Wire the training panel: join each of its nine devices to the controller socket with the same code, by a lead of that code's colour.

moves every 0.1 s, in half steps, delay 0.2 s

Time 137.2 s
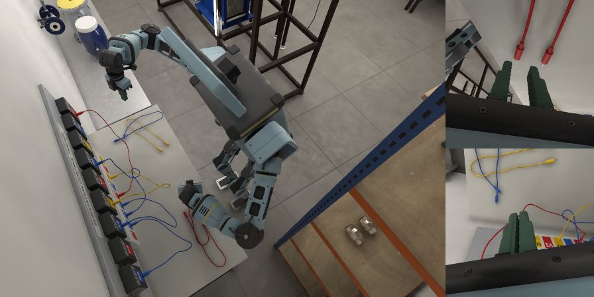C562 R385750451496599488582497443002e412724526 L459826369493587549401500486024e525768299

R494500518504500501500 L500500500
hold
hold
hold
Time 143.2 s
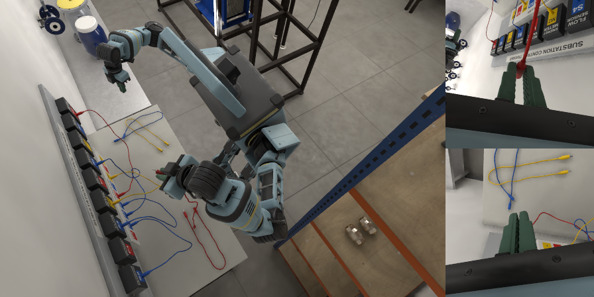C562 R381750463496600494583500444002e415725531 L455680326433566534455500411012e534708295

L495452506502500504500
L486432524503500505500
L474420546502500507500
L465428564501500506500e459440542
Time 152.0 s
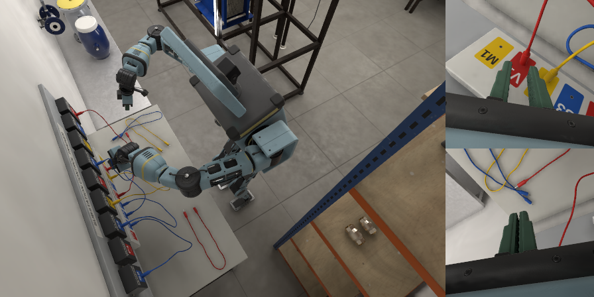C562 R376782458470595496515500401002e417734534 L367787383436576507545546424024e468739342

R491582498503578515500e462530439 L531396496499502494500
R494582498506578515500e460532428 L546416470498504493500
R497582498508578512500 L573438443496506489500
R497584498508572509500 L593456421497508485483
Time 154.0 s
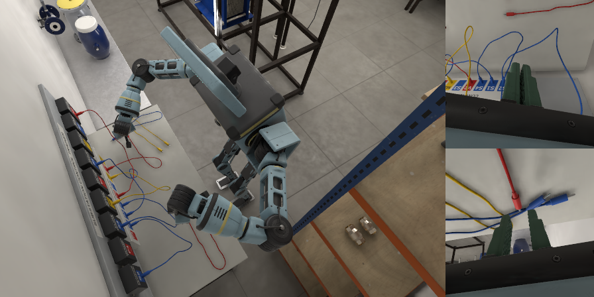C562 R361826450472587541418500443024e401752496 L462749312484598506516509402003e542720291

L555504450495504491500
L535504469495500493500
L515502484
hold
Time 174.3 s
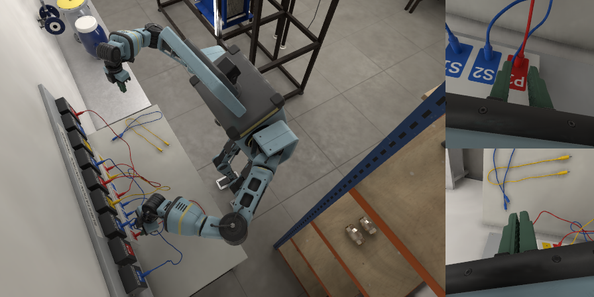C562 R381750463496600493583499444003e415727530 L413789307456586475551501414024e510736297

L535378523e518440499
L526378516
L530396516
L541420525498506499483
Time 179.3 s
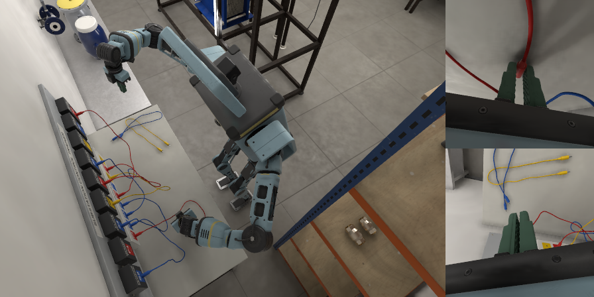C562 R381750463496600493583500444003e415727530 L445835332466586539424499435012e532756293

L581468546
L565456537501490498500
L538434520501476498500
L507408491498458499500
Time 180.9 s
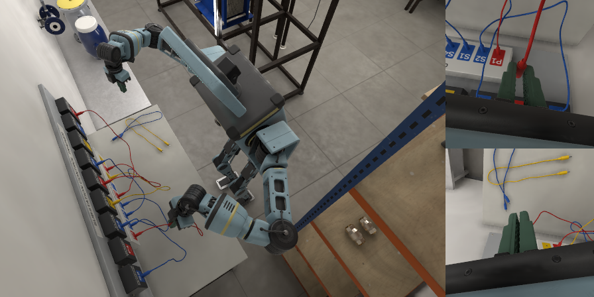C562 R381750463496600493583500444003e415727530 L448761305454586477545501411012e544728289

L426518454e445502508
L444514468
L463506479500502500500
L485504490
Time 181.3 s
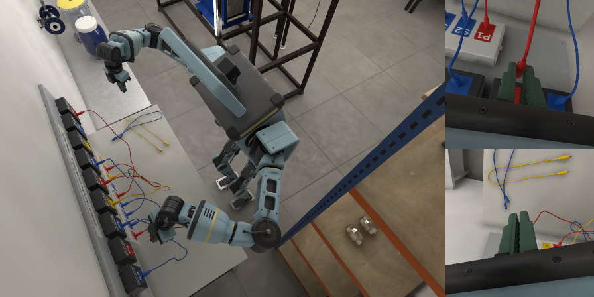C562 R381750463496600493583500444003e415727530 L433761293456586474552501415012e531727291

L497502498
hold
hold
hold
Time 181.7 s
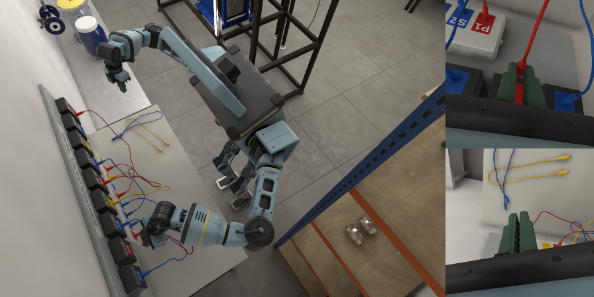C562 R381750463496600493583500444003e415727530 L428762290455586474551501414012e527727292

hold
hold
L500502500
hold
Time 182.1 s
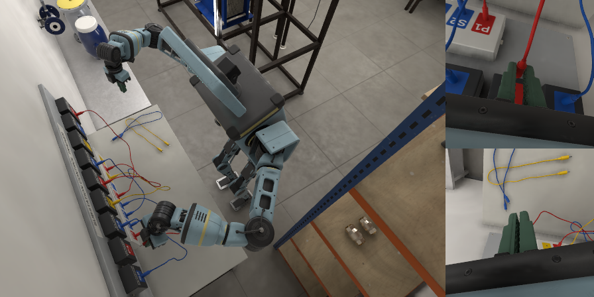C562 R381750463496600493583500444003e415727530 L428762290455586474551501414012e527728292

hold
hold
hold
L492492497
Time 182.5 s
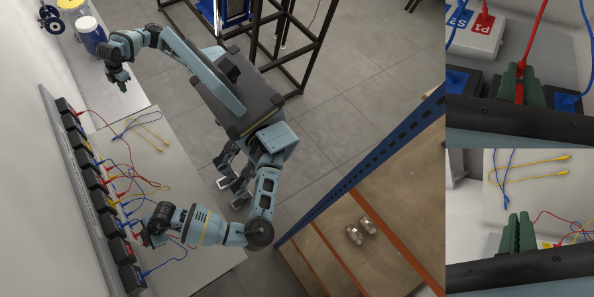C562 R381750463496600493583500444003e415727530 L428762290455586474551501414012e527728292

L486484492
L482480491
L480484489
L482490488
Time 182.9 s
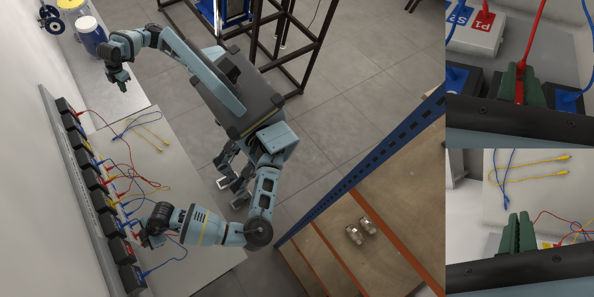C562 R381750463496600493583500444003e415727530 L427761289455586474551501414012e526727292

L483498489
L485500490
L486500492
L486500492
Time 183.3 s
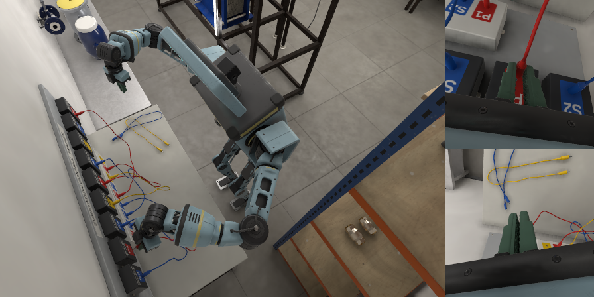C562 R381750463496600493583500444003e415727530 L423758287455586474551501414012e522726293

L486502492
L485502490
L483502489
L482502488
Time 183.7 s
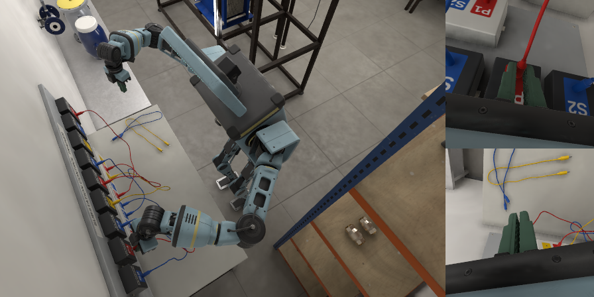C562 R382750463496600493583500444003e415727530 L420758285456586474551501414012e520726294

L478502485499500504500
L478502485
L480502487
hold
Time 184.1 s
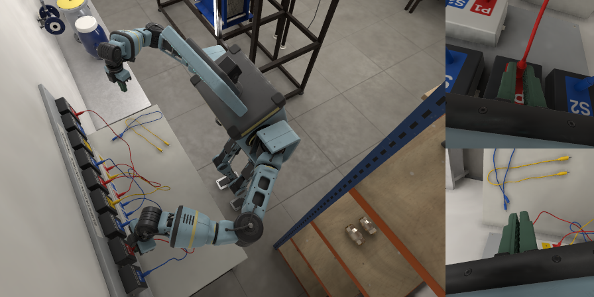C562 R382750463496600493583500444003e415727530 L419758285457587475551501414012e518726295

hold
R491516495499500502500 L492502494
R485536496495500503500 L497502498498500503512
R478566495489502507500 L498502499
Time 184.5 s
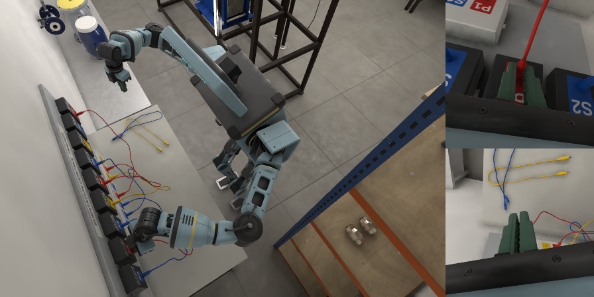C562 R382750463496600493583500444003e415727530 L419758284456586475551501414012e517727295

R472590496484506510500 L500500500
R470612496480508515500 L505492504
R467624497478510518500 L511482506e511484499
R465630495478510518500 L524470514e522484495
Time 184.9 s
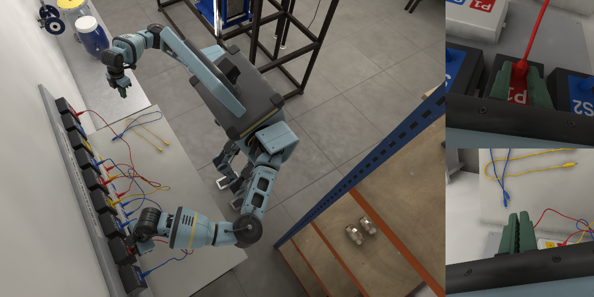C562 R377763462491599486582499442003e418731535 L418759284455586474551501414024e518727294

R464630494479510517500 L541460522e535482492
R464632494479510517500 L571462539e557488486
R464628497481510518500 L598462550502504497483e578484485
R471628498484510513500 L623484544507518485500
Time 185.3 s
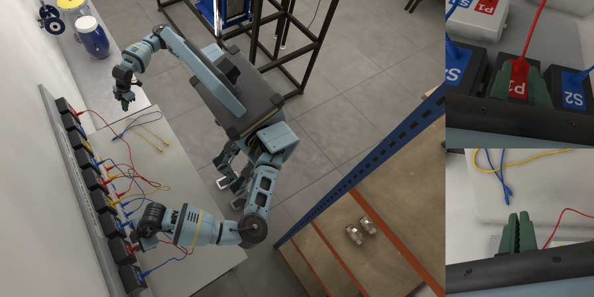C562 R371787461479594474578500437003e424737541 L422754286455585474551501414024e523724293

R469614494490508510500 L636494531511536473500
R454588481495504506500 L643506516513548462500
R433558465498502503521e455528444 L642510505512552459500
R422534456e451520436 L628510500510540459500
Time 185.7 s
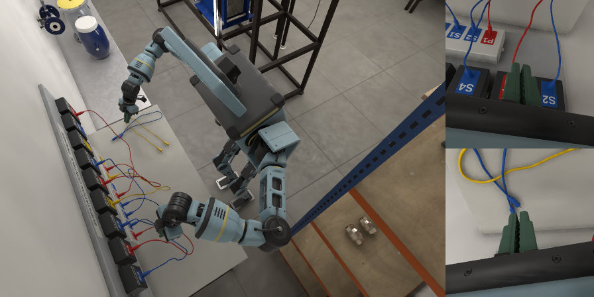C562 R363817460467588465573500431003e423743540 L448748296461590483539500408003e541723290

R424514455 L606508495507524462500
R442506467 L576506494505512471500
R465500480 L547504496504504482500
R483500492 L522502497
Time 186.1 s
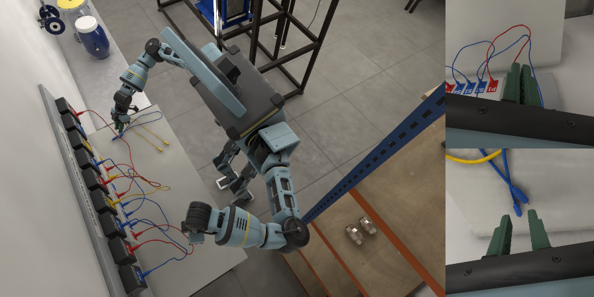C562 R350825453466587464572500431024e413748527 L472750297482598497514499401003e554724290

R494498498 L507500498501500496500
L500500500
hold
R498502499
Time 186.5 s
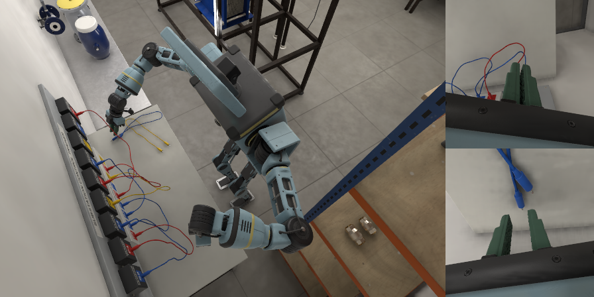C562 R343825449466587464572500431024e411750523 L481750296492600499511500401003e556725290

R498508496
R498516493
R495526491
R492534491
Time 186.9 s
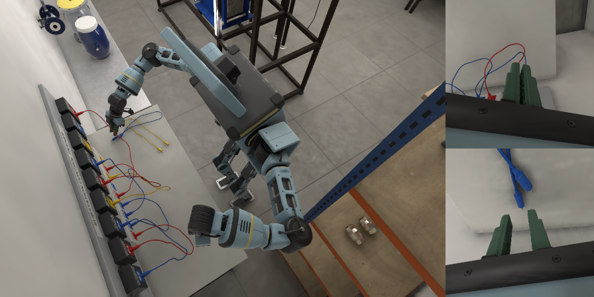C562 R343826449465587464572500431024e410750522 L481750296493600499511500401003e556725290

R493536489
R495534493
R498528496
R498520499
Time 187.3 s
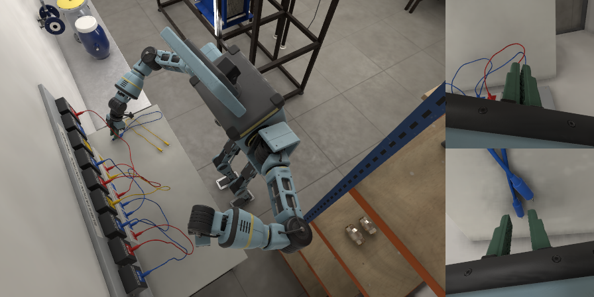C562 R342833447466587464572500431024e409753518 L481750296493600499511500401003e556725290

R500508500
hold
hold
R500506500500500500476
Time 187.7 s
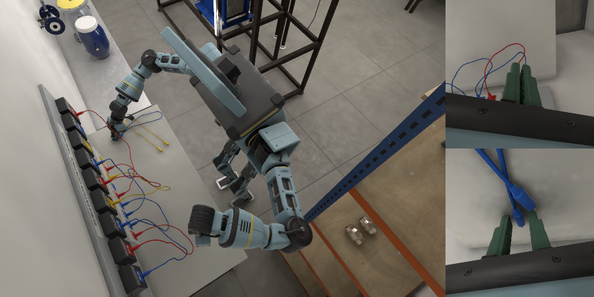C562 R341836446465587464572500431024e409755517 L481750296493600499511500401003e556725290

hold
hold
hold
hold
hold
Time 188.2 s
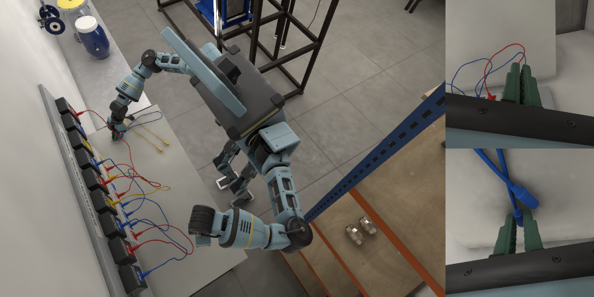C562 R342836446466586463572499431012e409756517 L481750296493600499511500401003e556725290

R499490504
R504474508
R523456516
R547448527
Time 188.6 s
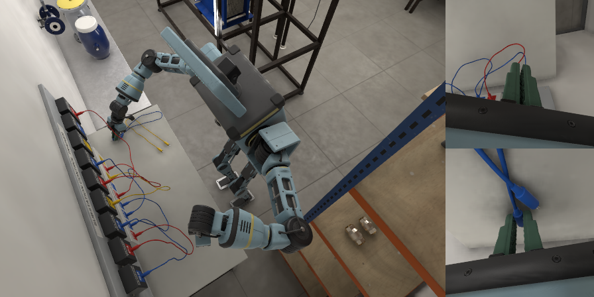C562 R342836446466586463572500431011e409755517 L481751296493600499511500401003e556725290

R575456544
R589468552
R580458548
R559436532
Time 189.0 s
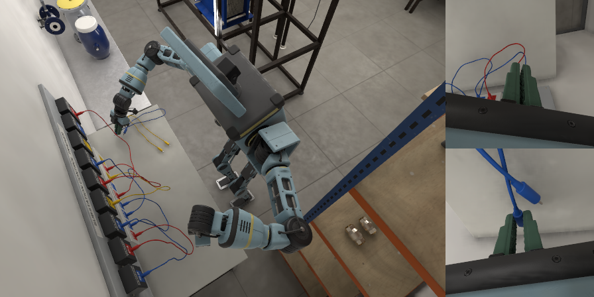C562 R348827450465586464572500431011e414749529 L481750296493600499511500401003e556725290

R535414507
R519398482501500498500
R507396449e482482484
R501398424e463484463
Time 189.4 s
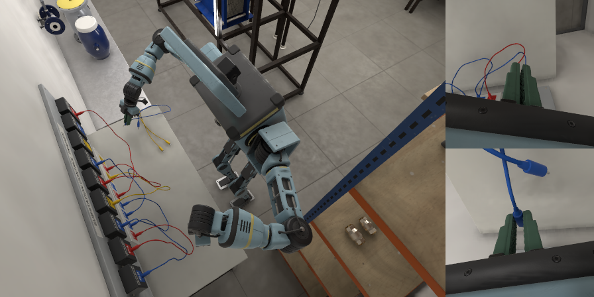C562 R364814459465586464572500431011e424743541 L481750296493600499511500401003e556725290

R496392418499500502500e456482452
R496386428498500503500
R494376444493500505500
R491372457492500507500
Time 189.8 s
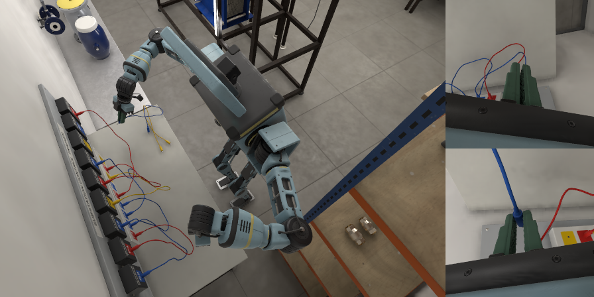C562 R365794448465587464572500431011e418739535 L481750296493600499511500401003e556725290

R488368467492500507500
R487366474491500508500
R487364482491500508500e487460477
R487364487493500509500e489456476
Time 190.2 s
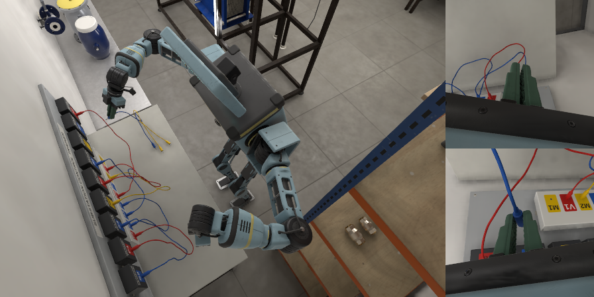C562 R363764436461583460572500431011e413734528 L481750296493600499511500401003e556725290

R491364493491500511500e492456478
R494364495490500510500
R497372498491500508500
R497376498491500508500
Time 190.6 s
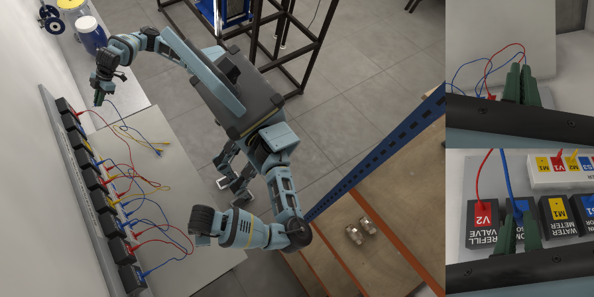C562 R361738433457578456572501431011e410725523 L481750296493600499511500401003e556725290

R497390498492500507500
R498404499494500508500
R498412499495502506500e500460474
R497410500493502505500e503456474
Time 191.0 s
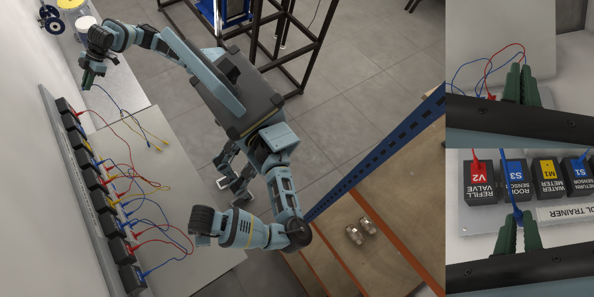C562 R361710433452572450572500431011e409716517 L481750296493600499511500401003e556725290

R498410499493500505500e504456472
R498412499495500506500e503458467
R498412499495500506500e506454467
R500412497495500506500e509452463
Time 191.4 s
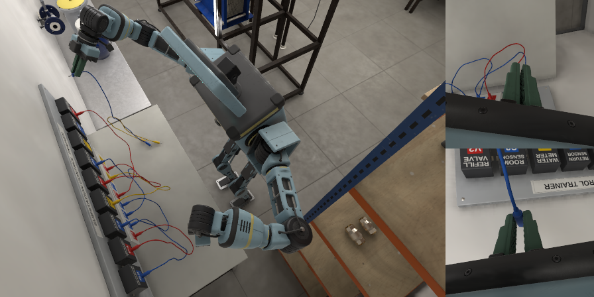C562 R360691432449568447572500430011e409707511 L481750296493600499511500401003e556725290

R506410492495500506500e514448463
R515414484493502505500
R523428480493502505500
R527448478496500505500
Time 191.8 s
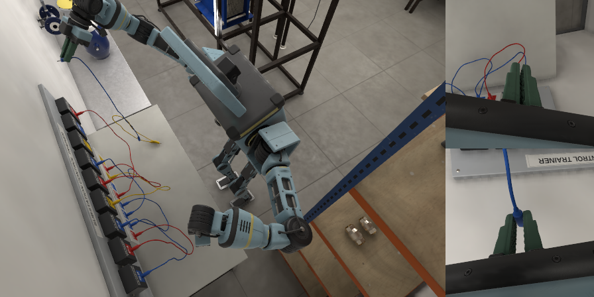C562 R360672432447564445572500431011e411697503 L481750296493600499511500401003e556725290

R527472478
R527494478
R526516477
R529534477501500498500
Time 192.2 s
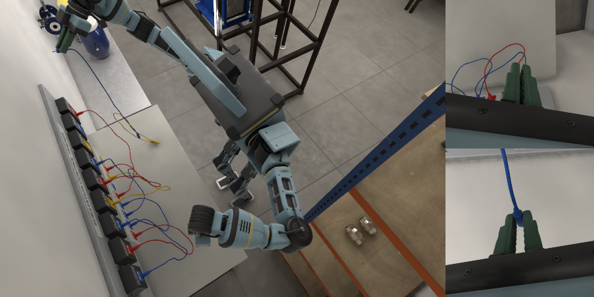C562 R366658427445561443572501431011e413690497 L481750296493600499511500401003e556725290

R529562477
R527580478502500497500e485540532
R525576481
R522558485502498497500
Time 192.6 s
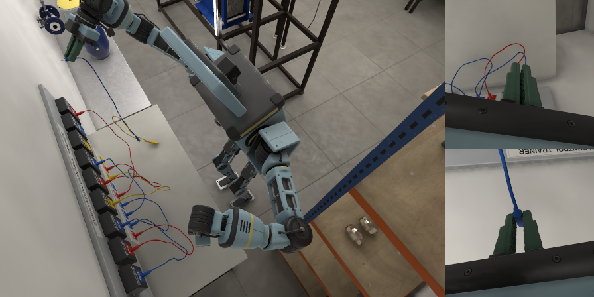C562 R372665422444561443572501430011e411694499 L481750296493600499511500401003e556725290

R513536490
R505520497
R501512498
R500510500
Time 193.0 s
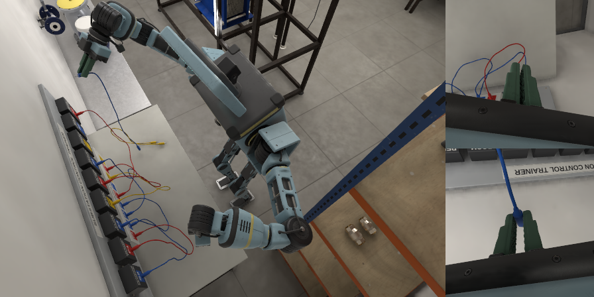C562 R376678419446563444572501431011e409700503 L481750296493600499511500401003e556725290

R500510500
R500510500
R500516500501500498500
R500528500
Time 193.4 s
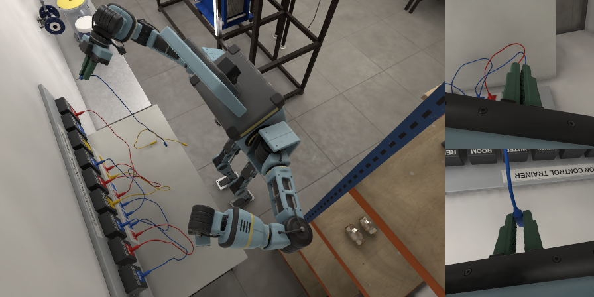C562 R377680419446563444572501431011e409701504 L481750296493600499511500401003e556725290

R500556497502504497500
R501584493504506495500
R502610478509510492500e489534507
R504624463513512487500e486528486
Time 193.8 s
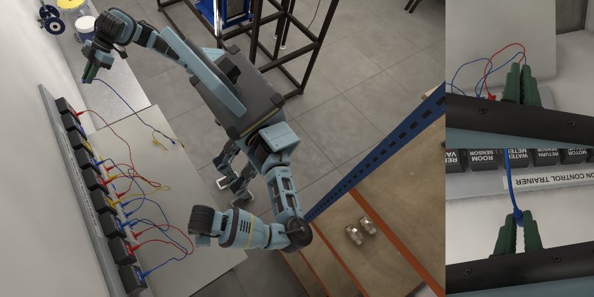C562 R377687418446564445571500430011e408704506 L481750296493600499511500401003e556724290

R508628442515514484500e481520459
R512620427515514481500e478514434
R517608414515512481500e478508411
R522594405515512481500
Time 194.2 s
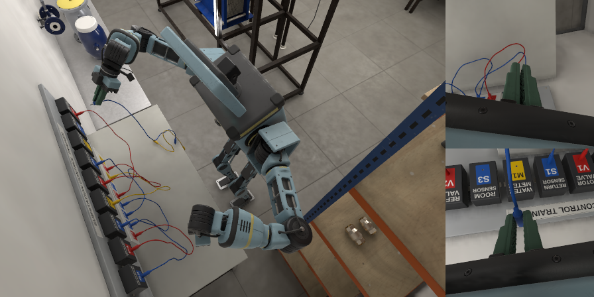C562 R377712411447572455565500424011e405711503 L481750296493600499511500401003e556725290

R526584396514514483500
R530576388511514486500
R528582394507512488500
R523596406507510488500e510528401
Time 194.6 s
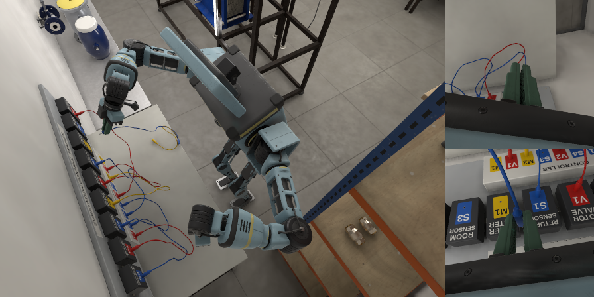C562 R382733391455583469557501418011e401713481 L481750296493600499511500401003e556725290

R514614434505506491500
R504626460
R498638483
R498638496e493568502
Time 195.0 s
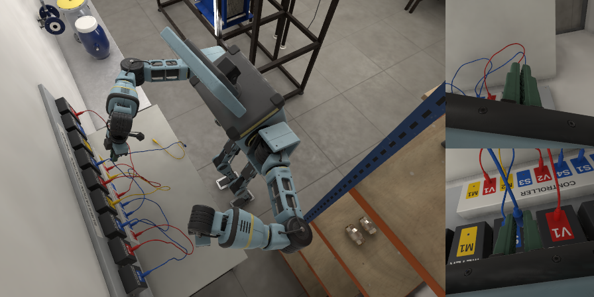C562 R386750372459588477551501414011e402719460 L481750296493600499511500401003e556725290

R503638502e495564506
R505632504e498562503
R500616500501498498500
R489588494
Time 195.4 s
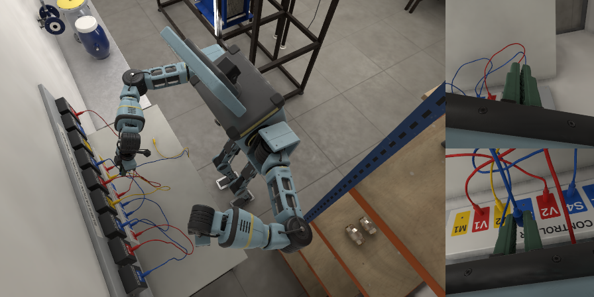C562 R386783369460589477551501414011e401734459 L481750296493600499511500401003e556725290

R482554491
R479526488
R485504490
hold
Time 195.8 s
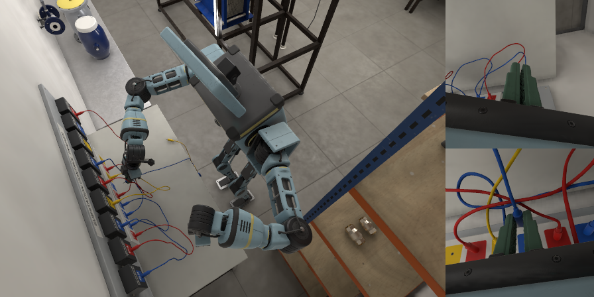C562 R385803368461589477551501414011e402744457 L481750296493600499511500401003e556725290

hold
hold
hold
hold
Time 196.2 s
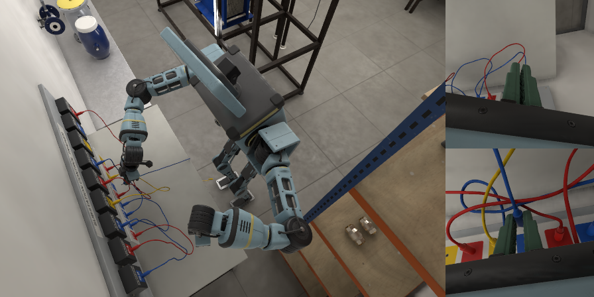C562 R383804367461589477551501414011e402745456 L481750296493600499511500401003e556725290

hold
hold
hold
hold
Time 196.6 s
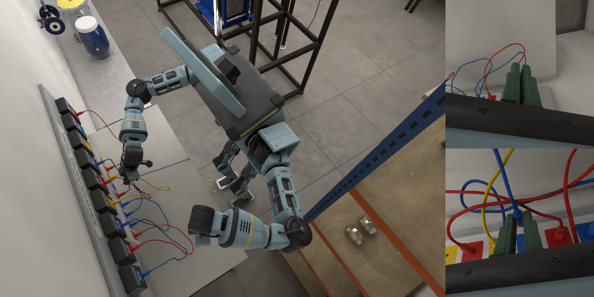C562 R383804367461589477551501414011e402745456 L481750296493600499511500401003e556725290

hold
hold
hold
hold
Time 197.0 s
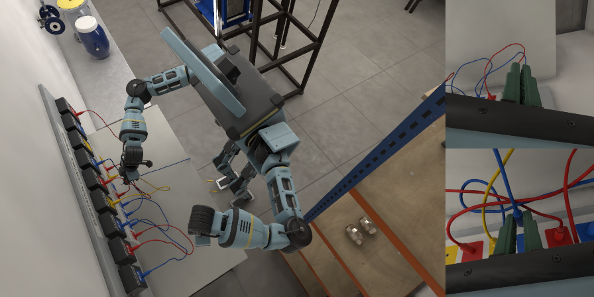C562 R383804367460589477551501414011e402745456 L481750296493600499511500401003e556725290

hold
hold
hold
hold
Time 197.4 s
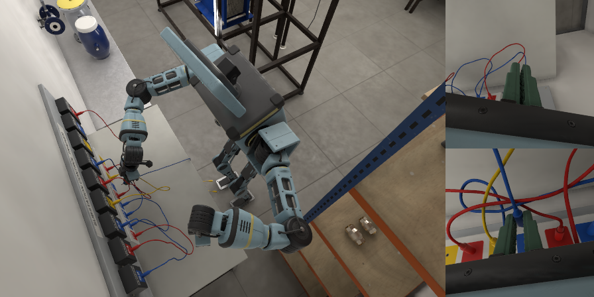C562 R383804367460589477551501414011e402745456 L481750296493600499511500401003e556725290

hold
hold
hold
hold
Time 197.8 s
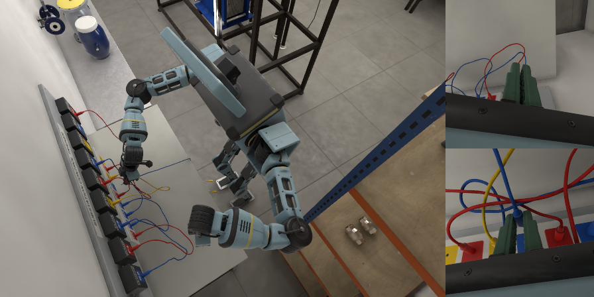C562 R383804367460589477551501414011e402745456 L481750296493600499511500401003e556725290

hold
hold
hold
hold
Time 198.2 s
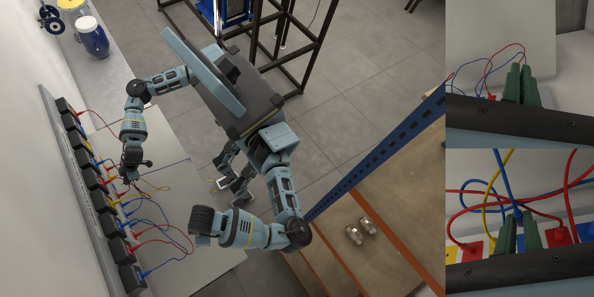C562 R383804367460589477551501414011e402745456 L481750296493600499511500401003e556725290

hold
hold
hold
hold
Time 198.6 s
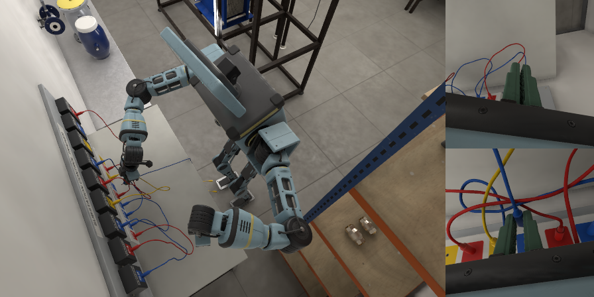C562 R383804367460589477551501414011e402745456 L481750296493600499511500401003e556725290

hold
hold
hold
hold
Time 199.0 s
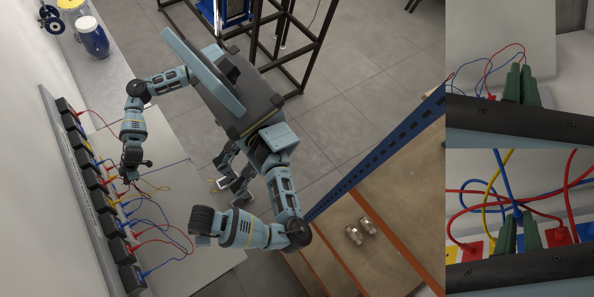C562 R383804367460589477551501414011e402745456 L481750296493600499511500401003e556725290

hold
hold
hold
hold
